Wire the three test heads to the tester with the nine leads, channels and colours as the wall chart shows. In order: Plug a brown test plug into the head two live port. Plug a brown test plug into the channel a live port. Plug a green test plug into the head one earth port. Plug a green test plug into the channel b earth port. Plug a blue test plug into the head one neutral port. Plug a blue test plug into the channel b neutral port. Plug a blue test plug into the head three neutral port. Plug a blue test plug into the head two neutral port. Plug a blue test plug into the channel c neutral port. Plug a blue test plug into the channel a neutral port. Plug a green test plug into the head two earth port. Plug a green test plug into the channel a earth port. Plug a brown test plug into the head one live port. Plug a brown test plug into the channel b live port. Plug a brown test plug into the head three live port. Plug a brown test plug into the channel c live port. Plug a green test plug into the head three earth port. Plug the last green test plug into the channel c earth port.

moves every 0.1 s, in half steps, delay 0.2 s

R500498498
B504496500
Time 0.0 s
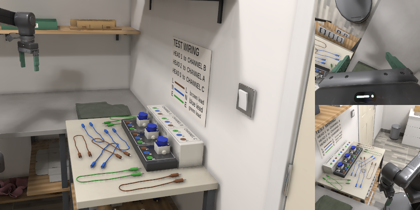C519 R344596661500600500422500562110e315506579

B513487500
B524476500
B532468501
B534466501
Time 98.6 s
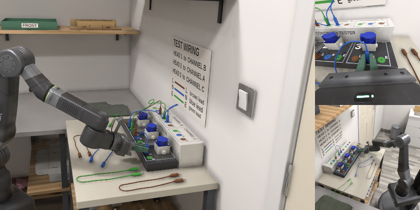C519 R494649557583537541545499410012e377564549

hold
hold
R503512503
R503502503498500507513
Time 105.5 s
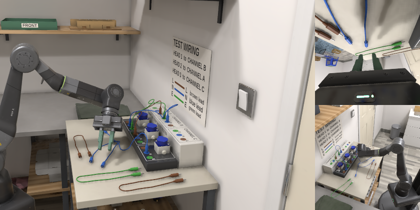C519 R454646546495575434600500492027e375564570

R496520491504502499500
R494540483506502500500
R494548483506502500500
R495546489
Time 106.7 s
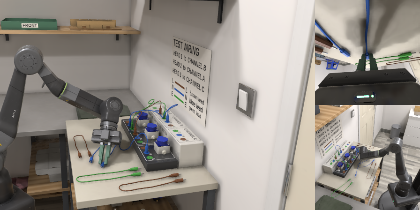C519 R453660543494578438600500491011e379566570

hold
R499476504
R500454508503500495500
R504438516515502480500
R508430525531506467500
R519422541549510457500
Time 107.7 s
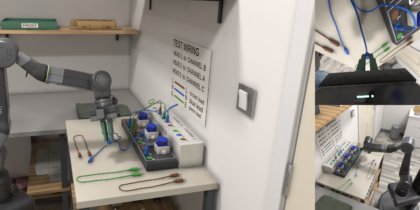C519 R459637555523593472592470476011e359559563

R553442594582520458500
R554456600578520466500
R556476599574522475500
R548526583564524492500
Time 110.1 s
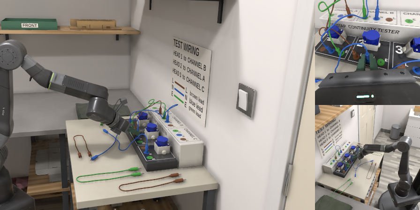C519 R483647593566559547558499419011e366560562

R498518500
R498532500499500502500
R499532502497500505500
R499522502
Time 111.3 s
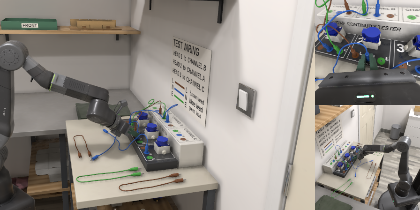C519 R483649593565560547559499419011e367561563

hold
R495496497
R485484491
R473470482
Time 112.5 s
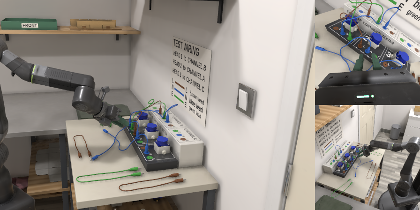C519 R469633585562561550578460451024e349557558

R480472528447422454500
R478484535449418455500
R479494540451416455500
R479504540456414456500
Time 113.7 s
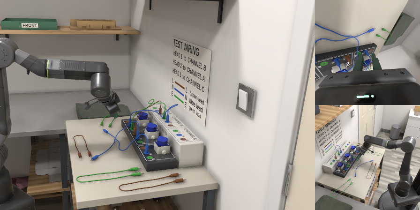C519 R455630605510572568436452560024e359559561

R475520541502402460500
R475522541505402464500
R474528537509408469500
R479534530513418476500
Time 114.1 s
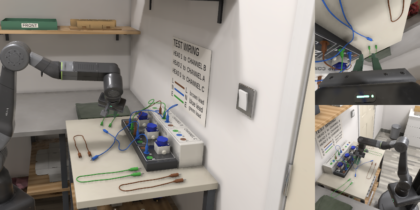C519 R450634614484575564402480499024e370562565

R484538518513434484500
R488538511510452491500
R488528511507474494500
R487516514
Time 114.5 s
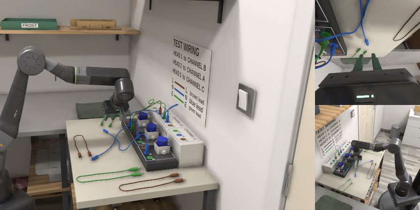C519 R447642620462574555417498445024e381567571

R488508511
R492504508
hold
R498498500500500500500
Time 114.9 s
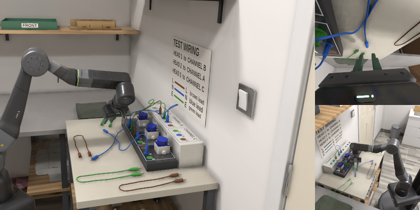C519 R445646623459574553421501439024e383568574

hold
hold
R491518506498500499500
R485538514
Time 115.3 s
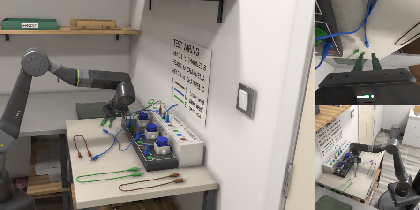C519 R445646623459574553421501439024e383568574

R486546516498500499500
R488546511498500499500
R493536506
R494524501500500500476
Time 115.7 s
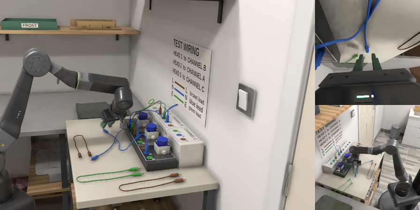C519 R443654626460575552421500439024e384569576

R496510501
hold
hold
R498498499
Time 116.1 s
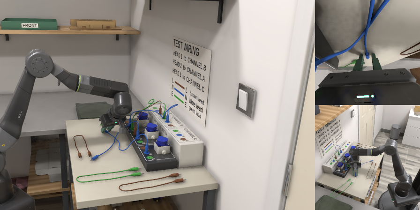C519 R442659626459575552421500439024e386570577

hold
hold
hold
R500482498500500498500
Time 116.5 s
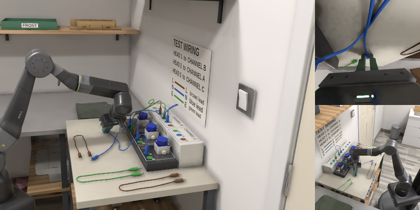C519 R442659626459575552421500439012e386570577

R503462495498504499500
R507442488496516499500
R513432478492534500500
R520428464489554505500
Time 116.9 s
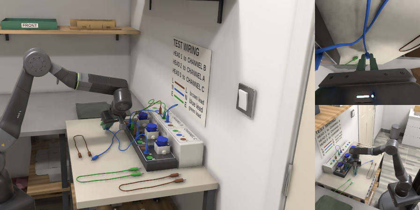C519 R443654625461576552419499441012e384569576

R526434450486568512500
R529446435485582520500
R526456423485590529500
R525464421490594534500
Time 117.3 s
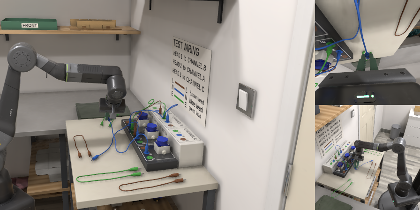C519 R448639616480579558402490481012e373563569

R528470425492598535500
R534472430497598538500
R539474434503598536500
R546474439507598535500
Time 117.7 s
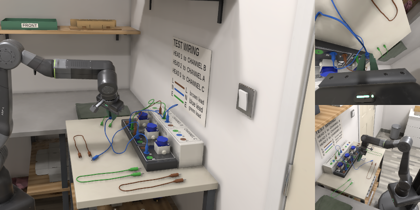C519 R455632599502581558420466550012e364560562

R550474444511598536500
R552474445517598535500
R553474447521598534500
R556472451525598533500
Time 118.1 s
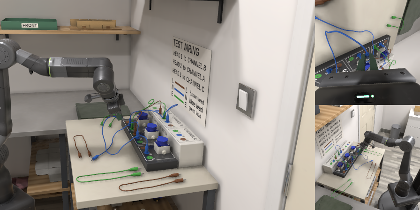C519 R465626586522580555486447583012e361559559

R561472456531596531500
R567470462536594530500
R570470468540592529500
R576468474544590526500
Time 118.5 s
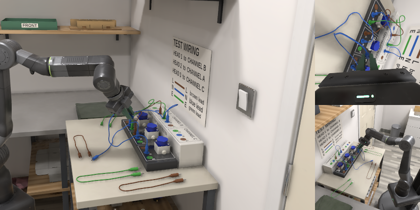C519 R478620575540577549555437555012e363559558

R580468484550586525500
R586468490553584522500
R591470493555580521500
R595476490558576518500
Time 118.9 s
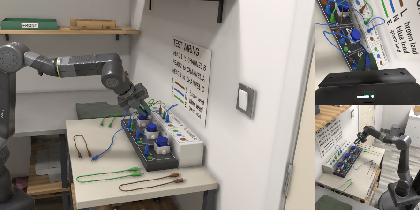C519 R496614570555571543582445485012e370561557

R595490484558572516500
R583518487550560518500
R567542495542548518500
R549552504531534517500
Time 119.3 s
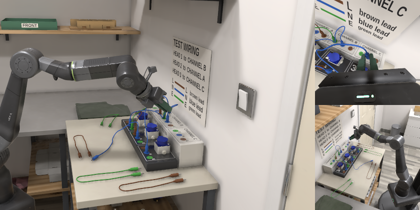C519 R517611567568563537563476426012e383566558

R530546511519522512500
R515532509510510506500
R503518505
R498508500
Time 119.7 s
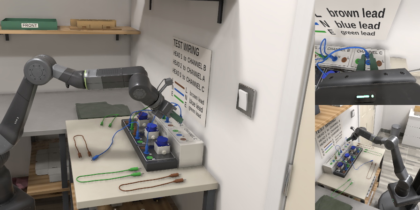C519 R527621568569564535546499411012e394572559

R498502500500500500500
hold
hold
R493514498499500504500
R488528495498500507500
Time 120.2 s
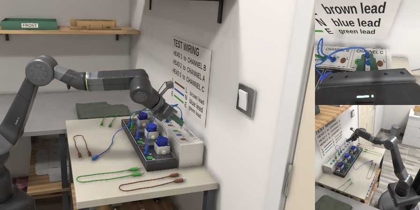C519 R527623569569564535545500411012e395573559

R491528496499500504500
R494518500
R496516499
R498516500
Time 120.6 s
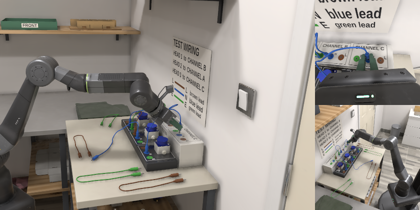C519 R526629568566566535545501411012e395573559

hold
R498504500
hold
hold
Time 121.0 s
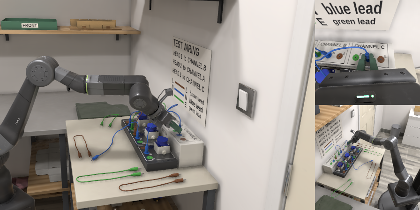C519 R526631568567566535545501411012e396574559

R498520500499500502500
R498534500497500505500
R498530500
hold
hold
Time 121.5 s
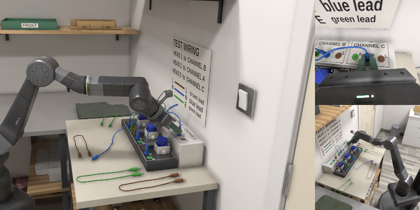C519 R526633568567566534545500411012e396574559

hold
R499508502
R499502502499500504512
R499500502
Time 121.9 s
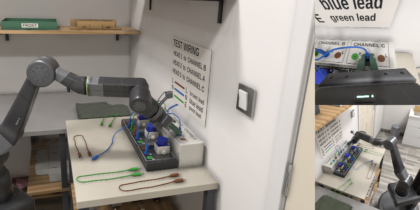C519 R526633568567566534545500411012e396574559

hold
hold
hold
hold
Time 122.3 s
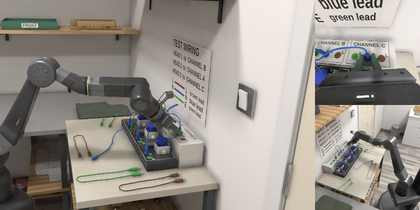C519 R526634568566567534545501411024e397574559

R495494497
R483484492
R469470485498500500497
R448448474496500501500
R431432466490498502500
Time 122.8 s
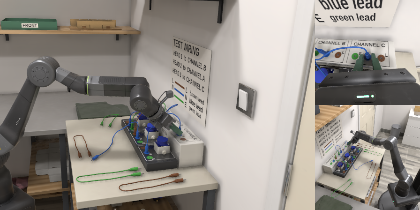C519 R525633567566567534545501411024e395573559

R418420461481494505500
R411424465469490510500
R398448479461484518500
R386480496458480529500
